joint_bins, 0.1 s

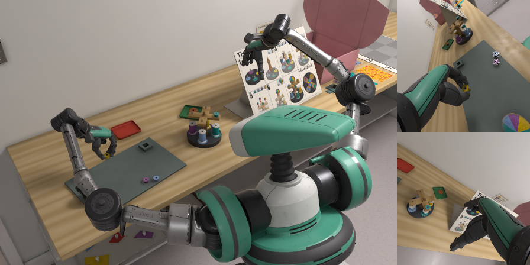R joints 152 41 -83 85 -89 99 -136, 573 -168 323, 0 0 -100, 100 0 0, 96, tips 15 -12 123, 21 106 124, 4 106 125, -13 107 122, -28 104 102. L joints 120 64 -78 63 119 -94 -63, 600 401 107, 0 0 -100, -35 94 0, 13, tips 15 -34 124, 24 -63 126, 6 -61 124, -9 -40 58, -21 -40 53. Torso joints 79. Base. Camera -442 521 960, 72 -33 -61, -42 -91 -1

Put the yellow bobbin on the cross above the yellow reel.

128 128 128 128 128 128 128 255 128 128 128 128 128 128 128 128 128 128 128 128 128 128 128 129 122 130 133 126 131 140 0 128 128 128 128 128 128 128 128 128 128 128 128 128 128 128 128 128 128 128
